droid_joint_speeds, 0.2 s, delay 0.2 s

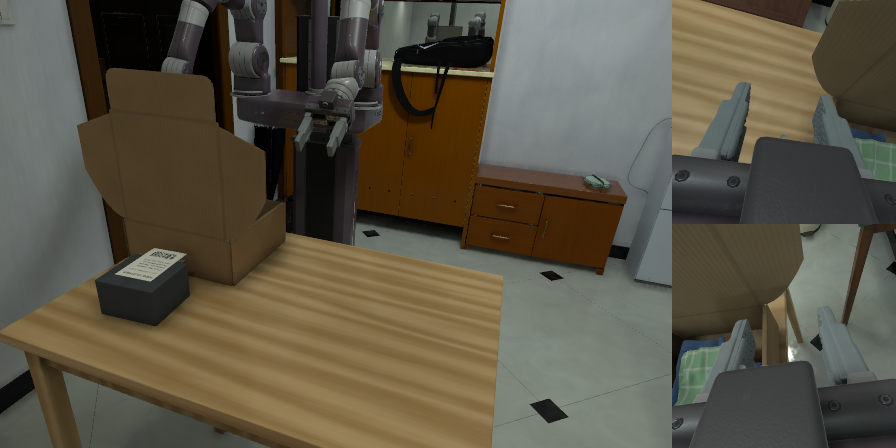R joints 5 -2 65 88 -19 -30 14, 566 -195 264, 85 9 -52, 8 -100 -4, 57. L joints 12 1 53 96 -18 -30 13, 562 262 287, 85 3 -52, 5 -100 4, 57. Torso joints 753. Base. Camera 1381 616 510, -86 -32 -41, -36 93 4

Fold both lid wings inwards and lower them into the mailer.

[0.36, 0.47, -0.17, -0.31, -0.85, -0.58, 0.44, 0.32, 0.25, 0.43, -0.10, -0.30, -0.84, -0.61, 0.41, 0.31, 0.000, 0.000, 0.000, 0.00]
